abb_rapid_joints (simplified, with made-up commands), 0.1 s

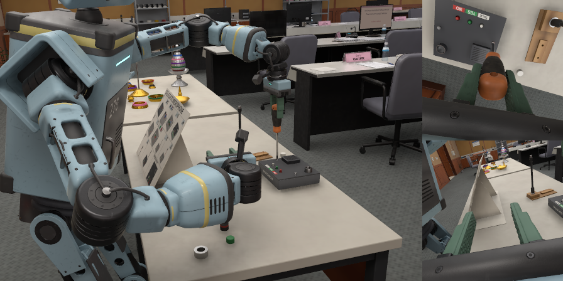R joints 50 51 -52 99 147 -67 -92, 382 -130 220, -24 97 -5, 97 24 0, 50. L joints 118 33 -118 73 -73 74 56, 580 260 215, 3 0 -100, -35 94 -1, 32. Torso joints 492. Base. Camera 387 -1139 608, -3 94 -33, 100 2 -4
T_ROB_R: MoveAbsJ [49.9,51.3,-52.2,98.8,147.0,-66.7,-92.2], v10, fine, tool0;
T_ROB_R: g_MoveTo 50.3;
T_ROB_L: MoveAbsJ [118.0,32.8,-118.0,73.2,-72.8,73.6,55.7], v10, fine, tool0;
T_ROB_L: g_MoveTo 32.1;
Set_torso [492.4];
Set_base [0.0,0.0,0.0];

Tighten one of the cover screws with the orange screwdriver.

T_ROB_R: MoveAbsJ [50.1,51.3,-52.1,98.8,147.0,-66.6,-92.1], v10, fine, tool0;
T_ROB_L: MoveAbsJ [116.4,33.4,-115.6,72.7,-74.0,74.5,26.3], v100, fine, tool0;
T_ROB_L: g_MoveTo 0.7;
Set_base [0.0,0.2,0.0];
